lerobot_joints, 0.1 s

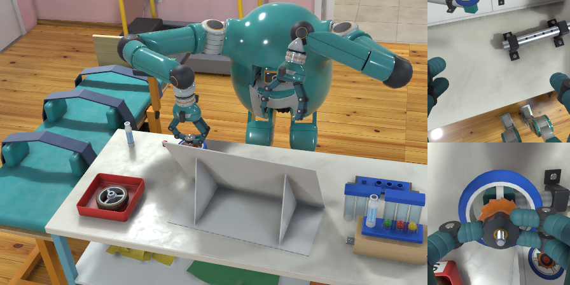R joints 111 75 -73 105 -78 92 151, 500 -232 97, -1 -1 -100, 11 99 -1, 24, tips 0 -21 129, 12 18 130, -12 22 130. L joints 109 56 -45 126 -97 100 -23, 455 55 204, 44 -21 -87, -42 -91 1, 108, tips 0 63 145, 12 -62 147, -12 -62 146. Torso joints 394. Base. Camera 1864 209 1128, -78 -21 -59, -20 98 -8
{"right_j1.pos": 111.2, "right_j2.pos": 75.2, "right_j3.pos": -73.3, "right_j4.pos": 104.8, "right_j5.pos": -78.5, "right_j6.pos": 91.9, "right_j7.pos": 151.3, "right_grip.pos": 19, "right_thumb_x.pos": 0.0, "right_thumb_y.pos": -21.0, "right_thumb_z.pos": 129.0, "right_index_x.pos": 11.5, "right_index_y.pos": 17.9, "right_index_z.pos": 129.8, "right_middle_x.pos": -11.5, "right_middle_y.pos": 21.7, "right_middle_z.pos": 130.2, "left_j1.pos": 109.3, "left_j2.pos": 56.2, "left_j3.pos": -45.0, "left_j4.pos": 126.1, "left_j5.pos": -96.9, "left_j6.pos": 99.5, "left_j7.pos": -22.8, "left_grip.pos": 86, "left_thumb_x.pos": 0.0, "left_thumb_y.pos": 63.5, "left_thumb_z.pos": 145.3, "left_index_x.pos": 11.5, "left_index_y.pos": -61.8, "left_index_z.pos": 146.6, "left_middle_x.pos": -11.5, "left_middle_y.pos": -61.7, "left_middle_z.pos": 146.4, "t1.pos": 394.5, "forward.pos": 0.0, "left.pos": 0.0, "turn_left.pos": 0.0}

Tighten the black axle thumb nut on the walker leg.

{"right_j1.pos": 111.4, "right_j2.pos": 74.7, "right_j3.pos": -73.3, "right_j4.pos": 104.0, "right_j5.pos": -78.6, "right_j6.pos": 92.0, "right_j7.pos": 151.4, "right_grip.pos": 7, "right_thumb_x.pos": 0.0, "right_thumb_y.pos": -16.5, "right_thumb_z.pos": 126.5, "right_index_x.pos": 11.5, "right_index_y.pos": 14.4, "right_index_z.pos": 128.3, "right_middle_x.pos": -11.5, "right_middle_y.pos": 16.2, "right_middle_z.pos": 128.2, "left_j1.pos": 109.2, "left_j2.pos": 56.3, "left_j3.pos": -45.0, "left_j4.pos": 126.0, "left_j5.pos": -97.0, "left_j6.pos": 99.4, "left_j7.pos": -23.0, "left_grip.pos": 86, "left_thumb_x.pos": 0.0, "left_thumb_y.pos": 63.4, "left_thumb_z.pos": 145.3, "left_index_x.pos": 11.5, "left_index_y.pos": -62.3, "left_index_z.pos": 146.5, "left_middle_x.pos": -11.5, "left_middle_y.pos": -62.0, "left_middle_z.pos": 146.3, "t1.pos": 394.5, "forward.pos": 0.2, "left.pos": 0.0, "turn_left.pos": 0.0}
